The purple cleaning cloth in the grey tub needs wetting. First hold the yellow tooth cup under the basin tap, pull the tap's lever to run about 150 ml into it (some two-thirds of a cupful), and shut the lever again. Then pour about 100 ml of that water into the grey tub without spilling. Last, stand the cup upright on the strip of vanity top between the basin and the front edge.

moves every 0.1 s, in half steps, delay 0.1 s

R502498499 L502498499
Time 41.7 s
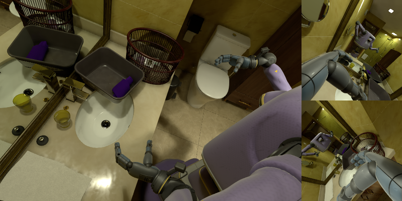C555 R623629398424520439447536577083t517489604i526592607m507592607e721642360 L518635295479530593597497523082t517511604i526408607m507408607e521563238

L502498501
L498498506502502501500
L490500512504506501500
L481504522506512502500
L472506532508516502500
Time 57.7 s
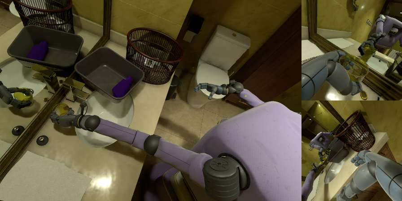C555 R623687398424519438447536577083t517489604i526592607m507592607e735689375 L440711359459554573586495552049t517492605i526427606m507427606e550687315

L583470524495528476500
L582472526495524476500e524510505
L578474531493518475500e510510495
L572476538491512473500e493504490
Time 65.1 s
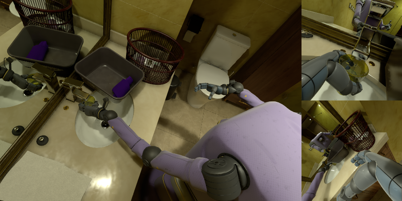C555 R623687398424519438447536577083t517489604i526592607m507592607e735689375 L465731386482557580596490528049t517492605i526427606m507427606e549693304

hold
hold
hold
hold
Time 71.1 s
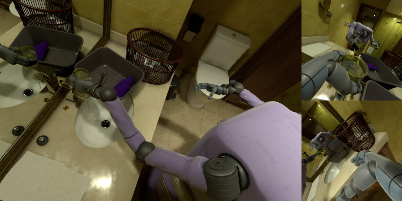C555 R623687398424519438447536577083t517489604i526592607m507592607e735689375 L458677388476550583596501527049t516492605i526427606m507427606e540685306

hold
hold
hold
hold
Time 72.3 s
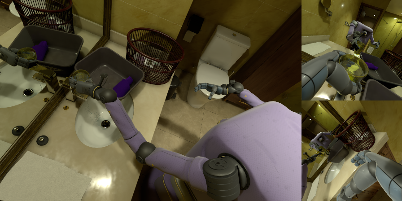C555 R623687398424519438447536577083t517489604i526592607m507592607e735689375 L458680388476550583596501527049t517492605i526427606m507427606e540686306

L502512499
L501496498
hold
hold
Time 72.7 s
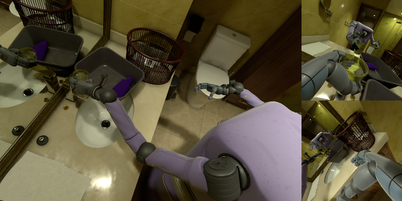C555 R623687398424519438447536577083t517489604i526592607m507592607e735689375 L458680388476550583596501527049t517492605i526427606m507427606e540686306

hold
hold
hold
L502486499
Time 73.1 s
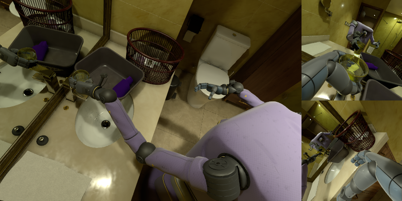C555 R623687398424519438447536577083t517489604i526592607m507592607e735689375 L458680388476550583596501527049t517492605i526427606m507427606e540686306

L502476499
L502476499
hold
hold
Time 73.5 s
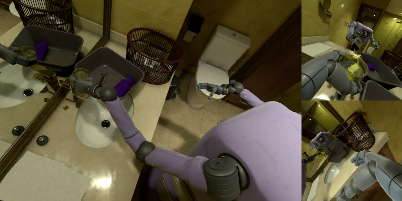C555 R623687398424519438447536577083t517489604i526592607m507592607e735689375 L459677388476550583596501527049t516492605i526427606m507427606e540685306

hold
L510494503
L521492508
L538494519
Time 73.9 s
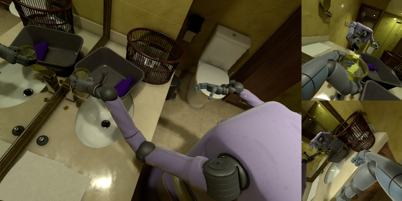C555 R623687398424520438447536577083t517489604i526592607m507592607e735689375 L460677389476550583596501527049t516492605i526427606m507427606e541686307

L554498528500502500500
L567504534500504500500
L576510539501506498500
L582516540501506498500e534516512
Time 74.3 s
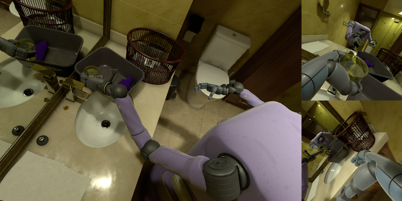C555 R623687398424519438447536577083t517489604i526592607m507592607e735689375 L474678397478550584597500525049t516492605i526427606m507427606e548689310

L582518540500508500500e521514500
L577520537500508500500e511510497
L569518535498506501500e505506497
L557518527493506504500e504502501
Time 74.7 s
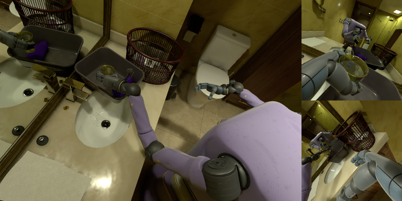C555 R623687398424519438447536577083t517489604i526592607m507592607e735689375 L490683406482550585598501520049t516492605i526427606m507427606e552692310

L539516515485504508500
L522512504478504512500
L507508498474502518500
L500506494472500519500
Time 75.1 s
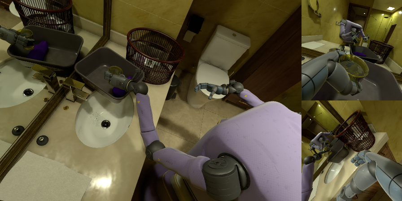C555 R623687398424519438447536577083t517489604i526592607m507592607e735689375 L496687408480559578598510517049t516492605i526427606m507427606e552692310

L498504493470500518500
L498502493472500519500
L498500493474500518500
L499500496477500514500
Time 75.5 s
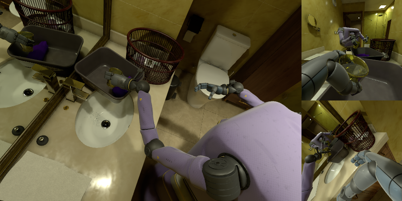C555 R623687398424519438447536577083t517489604i526592607m507592607e735689375 L495689406470572562595529512049t516492605i526427606m507427606e550690312

L499498496480500513500
L501500496480500513500
L501498498480500513500
L502498499482500513500
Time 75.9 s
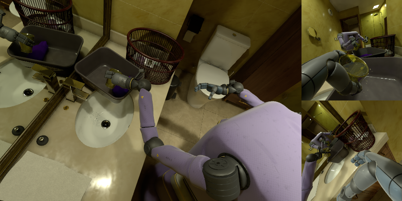C555 R623687398424519438447536577083t517489604i526592607m507592607e735689375 L494690406462578550592540507049t516492605i526427606m507427606e550688314

L502498499482500511500
L502498499482500511500
L502496499482500511500
L502498499482500513500
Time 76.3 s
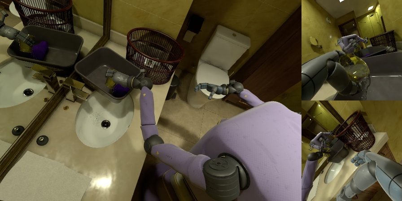C555 R623687398424519438447536577083t517489604i526592607m507592607e735689375 L494690406455580539588548501049t516492605i526427606m507427606e549687315

L502496499482500513500
L502496501480500511500
L502496501480500511500
L502498499482500511500
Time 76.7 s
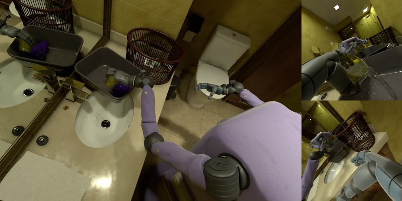C555 R623687398424519438447536577083t517489604i526592607m507592607e735689375 L494690406448581527583556493049t516492605i526427606m507427606e549685317

L502498499482500511500
L502496499484502512500
L502496499487500511500
L501498498490500507500
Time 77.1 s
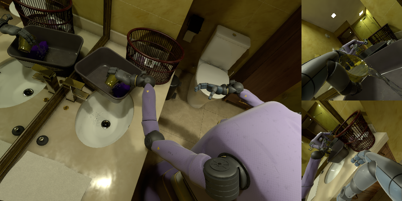C555 R623687398424519438447536577083t517489604i526592607m507592607e735689375 L494690406441579518578561486049t516492605i526427606m507427606e549684319

L502496499493500504500
L501496498
hold
hold
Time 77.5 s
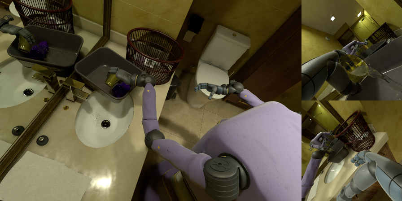C555 R623687398424519438447536577083t517489604i526592607m507592607e735689375 L494690406439578515576562484049t516492605i526427606m507427606e549683319

hold
hold
hold
hold
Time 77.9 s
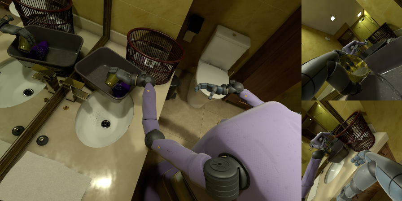C555 R623687398424519438447536577083t517489604i526592607m507592607e735689375 L494690406440578515577562484049t516492605i526427606m507427606e549683319

hold
hold
hold
hold
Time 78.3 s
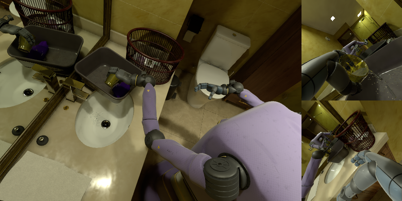C555 R623687398424519438447536577083t517489604i526592607m507592607e735689375 L494690406440578515577562484049t516492605i526427606m507427606e549683319

hold
hold
L499498496503500497500
L499500496508500494500
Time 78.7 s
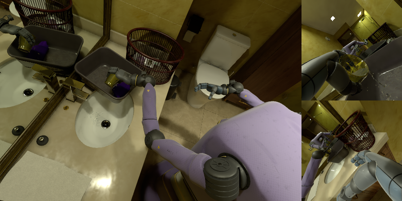C555 R623687398424519438447536577083t517489604i526592607m507592607e735689375 L494691406440579516577562484049t516492605i526427606m507427606e549683319

L499498496515500490500
L499496496520500487500
L497494495525500484500
L498496493528500483500
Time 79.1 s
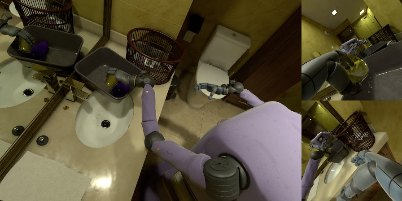C555 R623687398424519438447536577083t517489604i526592607m507592607e735689375 L494691406448581528583556493049t516492605i526427606m507427606e549685317

L500496494528500481500
L499496496529500479500
L499494496531500480500
L501494496530500482500
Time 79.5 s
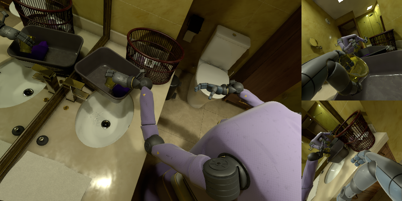C555 R623687398424519438447536577083t517489604i526592607m507592607e735689375 L494690406458580543589545503049t516492605i526427606m507427606e550687315

L501494498530500482500
L502492501531500480500
L504490499531500480500
L505486497530500482500
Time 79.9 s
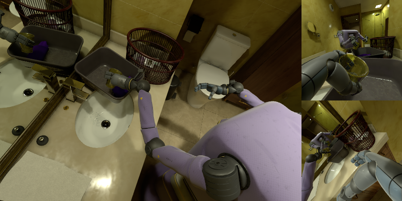C555 R623687398424519438447536577083t517489604i526592607m507592607e735689375 L495689406471572563595528512049t516492605i526427606m507427606e552691312

L510484493528500481500
L515478490528500481500e507512490
L526474482528500483500e507516481
L536476475523502484500e502518471
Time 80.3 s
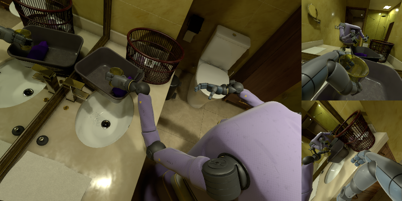C555 R623687398424519438447536577083t517489604i526592607m507592607e735689375 L498685405480560578598511516049t516492605i526427606m507427606e554694309

L551482467518506487500e499520460
L564488460513508491500e509526455
L576492453510510495500e522532452
L585498450506512495500e530534448
